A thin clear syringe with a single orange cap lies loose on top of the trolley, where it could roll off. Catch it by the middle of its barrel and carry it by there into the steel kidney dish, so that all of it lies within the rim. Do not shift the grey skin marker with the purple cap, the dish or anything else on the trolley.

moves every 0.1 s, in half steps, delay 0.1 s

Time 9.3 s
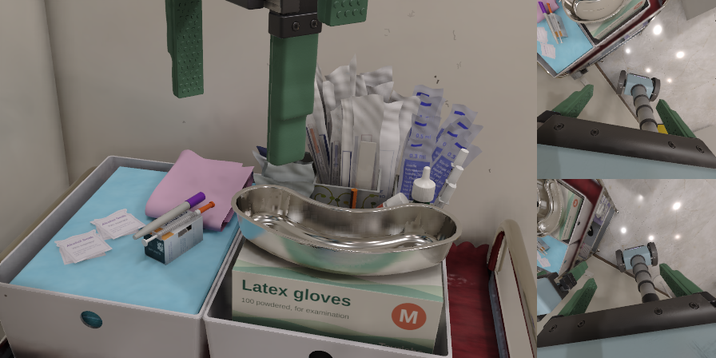C529 R516516304499600500557500418110e549480239 L495538341500600499557499418110e428496371

hold
L497502514500498500500
L492506534500496500500
L489514560500492500500
L483522582500490500500
L480530595500488500500
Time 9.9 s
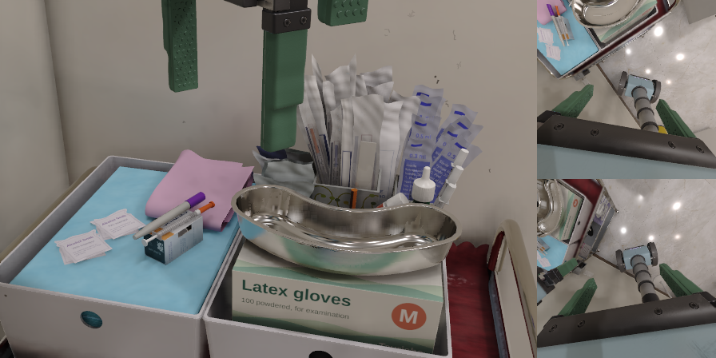C529 R516516304499600500557500418110e549480239 L492541353500600499561499421110e421499372

L479536597502486501460
L482540596502486501460
L480544595500488500460
L480548595500488500462e475518500
L482552591503486499500e482512499
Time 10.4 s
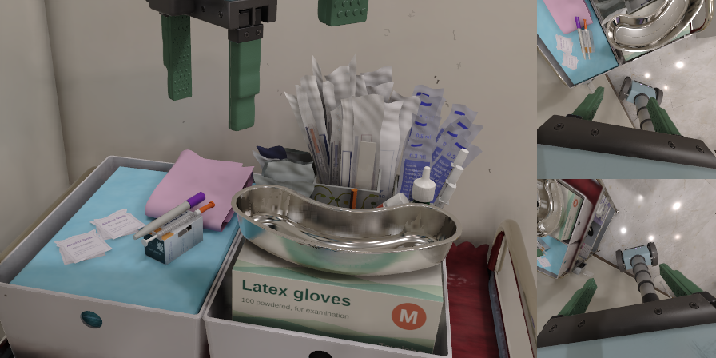C529 R516516304499600500557500418110e549480239 L486552379500600499570499429061e413506372

L483556587503486499500
L484560585502488501500
L483564582500488500500
L484568581500488500500
L485574574503486499500
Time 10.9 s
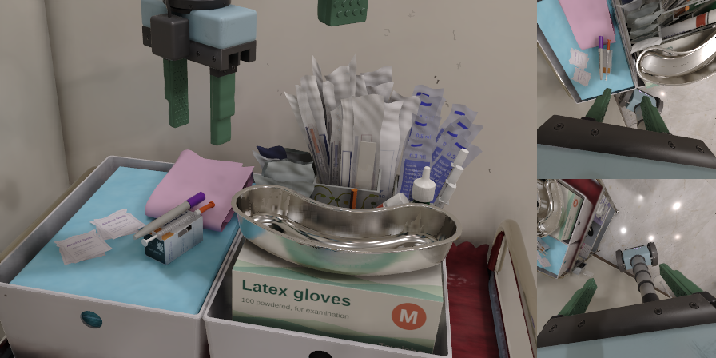C529 R516516304499600500557500418110e549480239 L481569402500600499578500438052e413511373

L489578567503486499500
L492578555501490498500
L493574540500492500500
L497562521e518512501
L500546509
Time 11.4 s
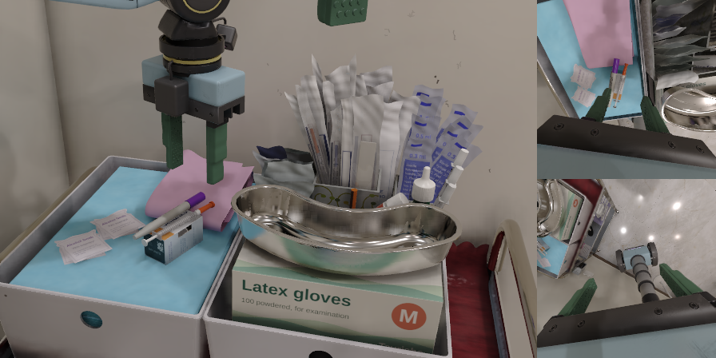C529 R516516304500600500557500418110e549481239 L478589415500600499584500445052e419517374

L501526505
hold
L500502500
hold
hold
hold
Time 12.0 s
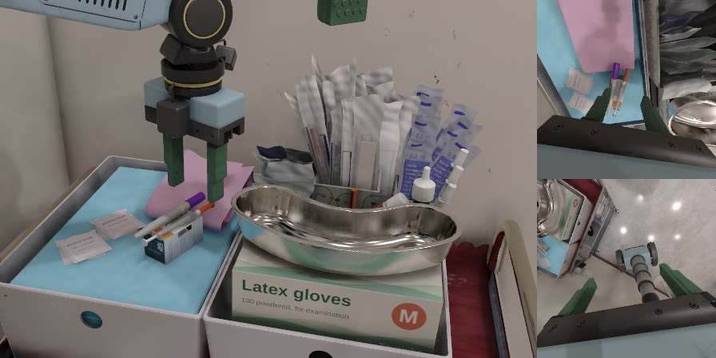C529 R516516304499600500557500418110e549481239 L478593416500600500584500445052e420518374

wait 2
L506504510500500500460
L511510520
L516516525500498500500
L516518528
L516520528
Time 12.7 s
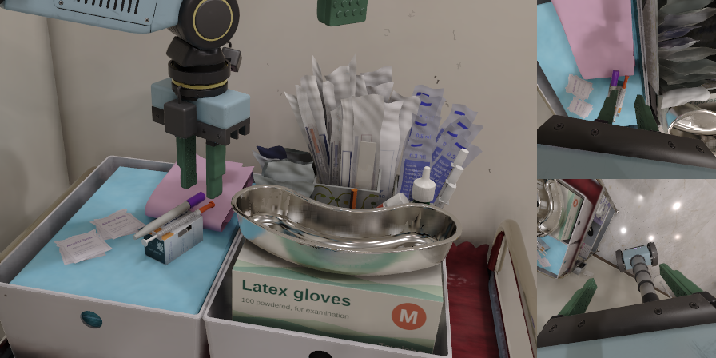C529 R516516304499600500557500418110e549481239 L481595420500600500584500446016e427520374

L513518526
L511516520
L508514514
L505508507
hold
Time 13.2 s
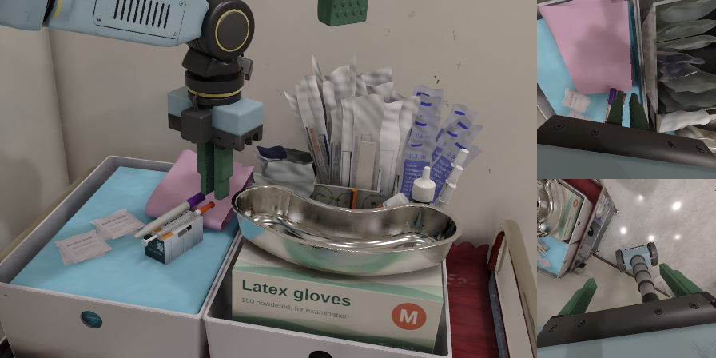C529 R516516304500600500557500418110e549481239 L483599425500600500584500446012e436524373

hold
hold
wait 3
L499506502
L499514502
L500516500
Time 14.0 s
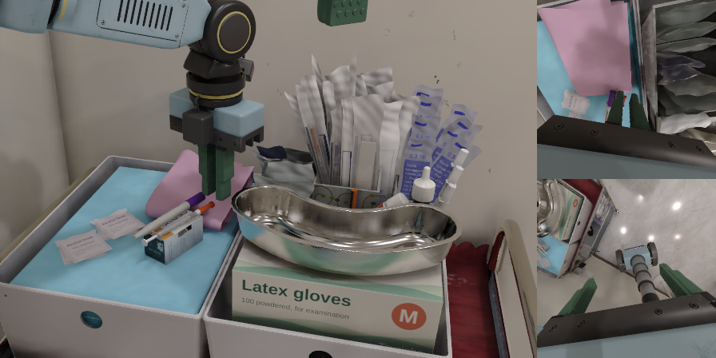C529 R516516303499600500557500418110e549481239 L483600426500600500584500446012e436525372

L499512497
L495508493
L491504488
L486500480
L481498473
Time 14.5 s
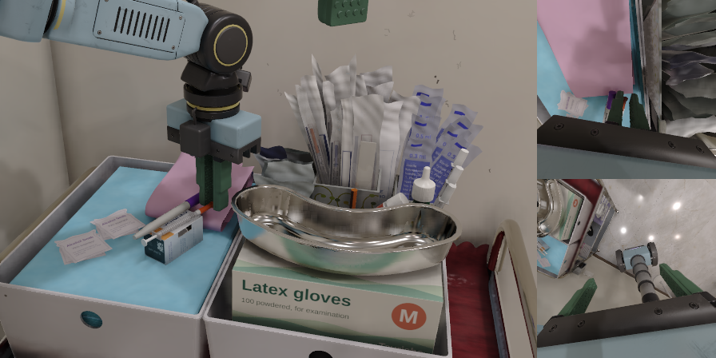C529 R516516304499600500557500418110e549481239 L482603424500600500584500446012e432525373

L479500468
L479500465
L477500464
L478500467
L482500471e470488499
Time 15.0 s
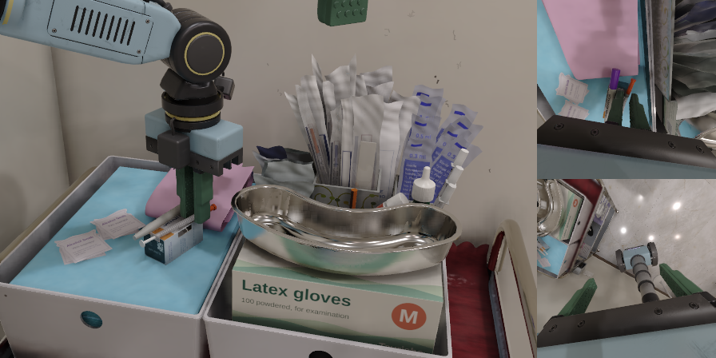C529 R516516304499600500557500418110e549481239 L477603415500600500584500446012e419522373

L487500479
L493502489
hold
hold
L502502501
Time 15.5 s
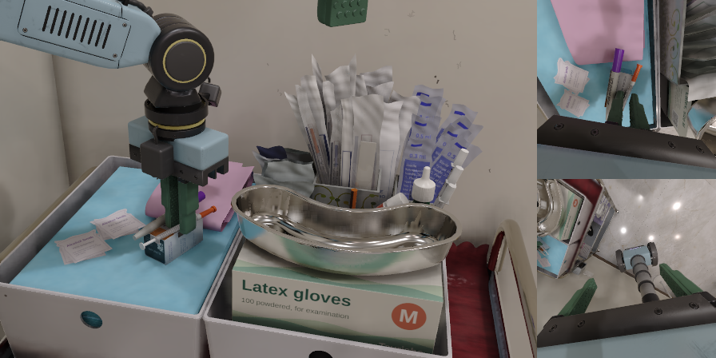C529 R516516304499600500557500418110e549480239 L474603411500600500584500446012e416521373

hold
L500500500
L500500500501500498497
hold
L500500500500498500497
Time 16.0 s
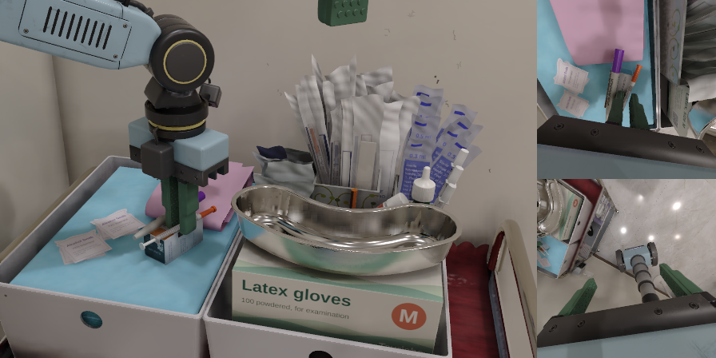C529 R516516304499600500557500418110e549480239 L474603411500600500584500446008e416521373

hold
L500498500
L500492500
L500482500
L500466500
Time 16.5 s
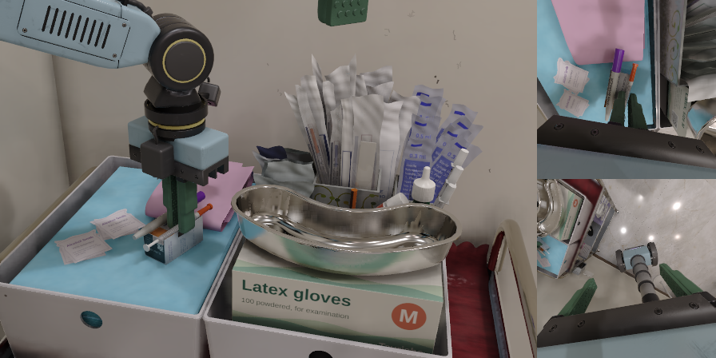C529 R516516304499600500557500418110e549480239 L474602411500600500585500447007e416521373

L499450502
L499440502
L500442500
L500464500
L500488500
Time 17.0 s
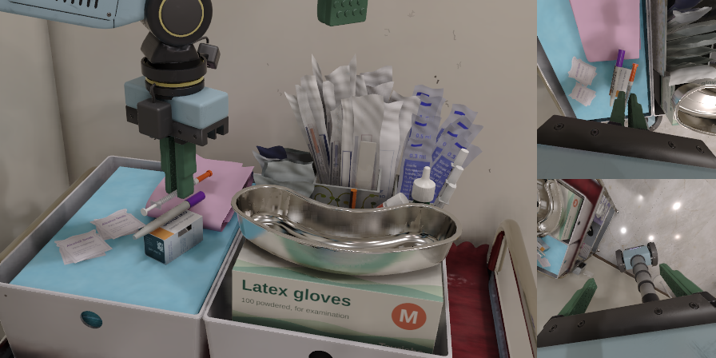C529 R516516303499600500557500418110e549480239 L474588411501600500584500446007e412517373

hold
L500500500
L500498500500502500500
L509484496500506500500
L519470490500512500500
L532464484500522500500
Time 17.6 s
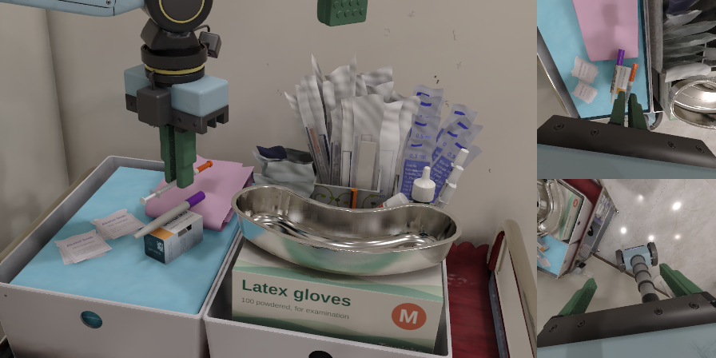C529 R516516304499600500557500418110e549480239 L475586410500600500583500444007e413516373

L541468480500530500500
L548474477500536500500
L549480475500536500500e534486501
L550486473500536500500
L549490475500536500500
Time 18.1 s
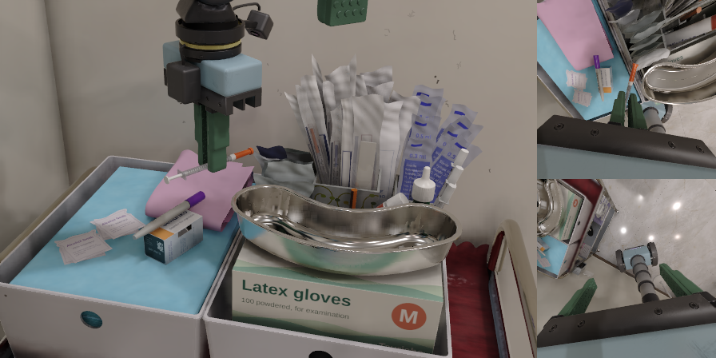C529 R516516304500600500557500418110e549480239 L487578405500600500563500422007e421513374

L552492474500536500500
L552496474500536500500
L552500474500536500500
L552500474500536500500
L552502474500534500500
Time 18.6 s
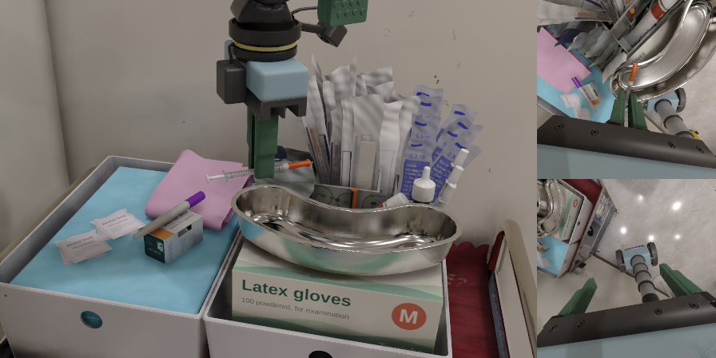C529 R516516304500600500557500418110e549480239 L501577398500600500533500406007e433513373

L552506474500534500500
L552510474500536500500
L550512473500536500500e545500489
L544514475500532500500
L539516481500528500500
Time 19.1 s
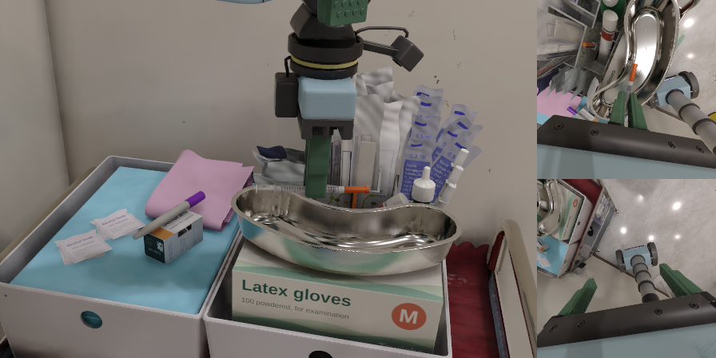C529 R516516304500600500557500418110e549480239 L515579391500600500500500400007e445514371

L531518486500524500500
L519516490500518500500
L509508496501510498500
hold
hold
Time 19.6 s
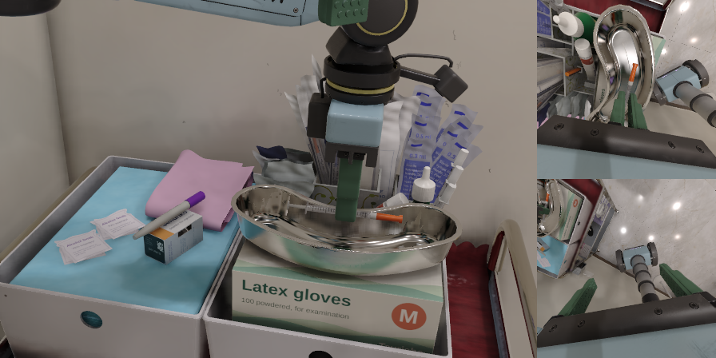C529 R516516304499600500557500418110e549480239 L521583388500600500484500401007e450516370

L501518498
L504538498
L504548498
L501544498
L500534500
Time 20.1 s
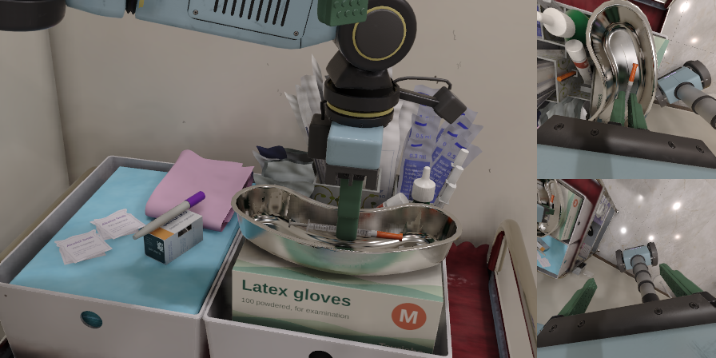C529 R516516304499600500557500418110e549480239 L522590388500600500484500401007e451520369

L500522500
L500514500
hold
L500502500
hold
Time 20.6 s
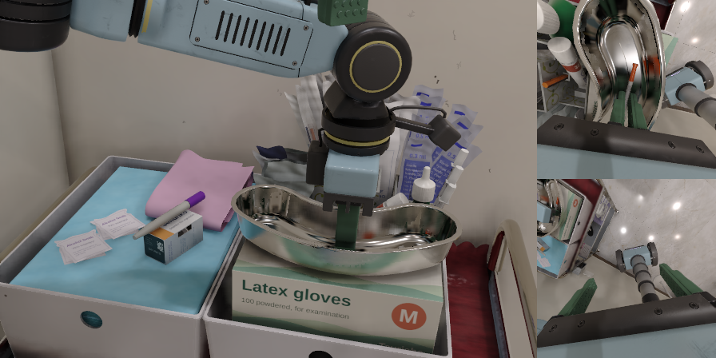C529 R516516304499600500557500418110e549480239 L521595388500600501484501401007e452522369

hold
L500500500499500502509
hold
hold
hold
L500492500
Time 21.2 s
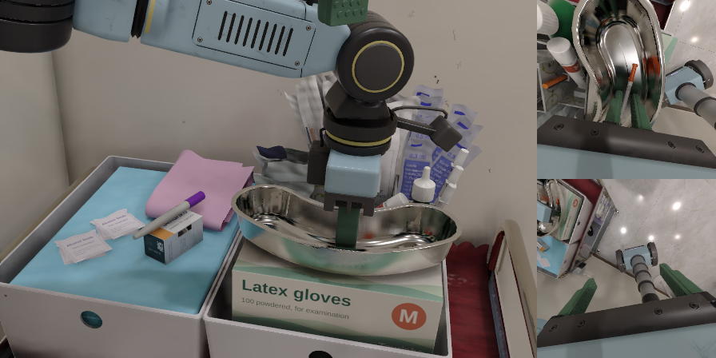C529 R516516304499600500557500418110e549480239 L522595388500600500484500401016e452522369

L500478500
L500454500e495472504
L500428500e493460505
L500408500500500500540e486456504
L499398502500500500540e487454502
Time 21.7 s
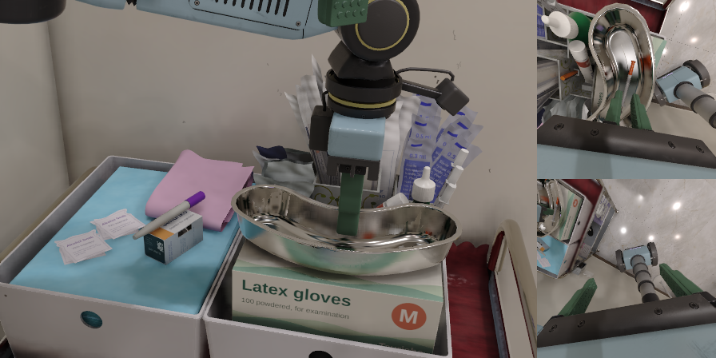C529 R516516304499600500557500418110e549480239 L521580388500600500484500401026e450515370

L499404502500500500534
L500420500
L501446498
L500476500
hold
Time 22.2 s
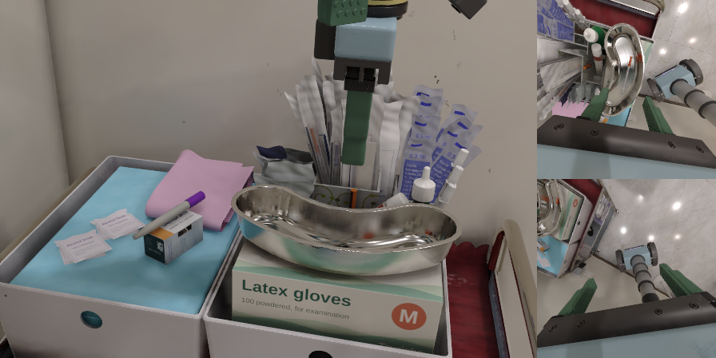C529 R516516303499600500557500418110e549480239 L521562388500600500484500401060e449507369

hold
hold
hold
hold
hold
